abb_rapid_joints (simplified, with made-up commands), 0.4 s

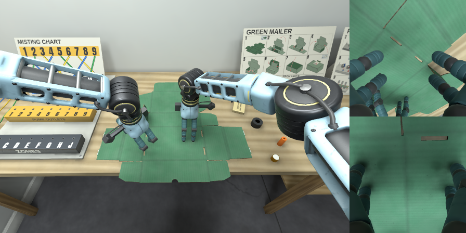R joints 90 5 -117 54 -73 68 45, 567 -53 15, 1 1 -100, -100 0 -1, 112, tips 19 -66 131, 19 66 131, -19 66 132, -19 -66 131. L joints 118 31 -128 114 -89 60 123, 456 122 95, 21 4 -98, 69 71 18, 59, tips 19 38 120, 19 -38 120, -19 -38 120, -19 38 120. Torso joints 713. Base. Head 0 48. Camera 129 1 562, 66 0 -75, 0 -100 0
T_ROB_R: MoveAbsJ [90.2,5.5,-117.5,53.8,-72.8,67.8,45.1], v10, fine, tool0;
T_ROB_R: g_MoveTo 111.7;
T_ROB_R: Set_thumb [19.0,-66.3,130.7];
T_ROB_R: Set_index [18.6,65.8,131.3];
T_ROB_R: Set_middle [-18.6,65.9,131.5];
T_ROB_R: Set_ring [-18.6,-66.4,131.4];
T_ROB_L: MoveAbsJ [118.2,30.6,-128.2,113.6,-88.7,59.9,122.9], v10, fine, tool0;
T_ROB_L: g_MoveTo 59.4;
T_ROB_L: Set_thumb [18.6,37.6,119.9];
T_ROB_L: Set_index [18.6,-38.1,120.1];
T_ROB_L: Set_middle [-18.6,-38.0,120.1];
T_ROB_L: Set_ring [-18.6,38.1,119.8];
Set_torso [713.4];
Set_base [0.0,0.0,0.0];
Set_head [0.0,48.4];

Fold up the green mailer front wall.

T_ROB_R: MoveAbsJ [89.5,5.5,-118.6,54.8,-74.3,65.4,46.5], v20, fine, tool0;
T_ROB_R: g_MoveTo 100.7;
T_ROB_R: Set_thumb [19.4,-66.3,131.5];
T_ROB_R: Set_index [18.6,59.7,133.4];
T_ROB_R: Set_middle [-18.6,60.9,132.5];
T_ROB_R: Set_ring [-18.6,-64.0,132.8];
T_ROB_L: MoveAbsJ [116.6,25.7,-127.6,125.9,-103.7,60.8,127.0], v150, fine, tool0;
T_ROB_L: g_MoveTo 59.9;
T_ROB_L: Set_thumb [18.6,37.8,119.9];
T_ROB_L: Set_index [18.6,-37.6,119.8];
T_ROB_L: Set_middle [-18.6,-37.6,119.8];
T_ROB_L: Set_ring [-18.6,38.4,119.9];
Set_head [0.0,48.3];
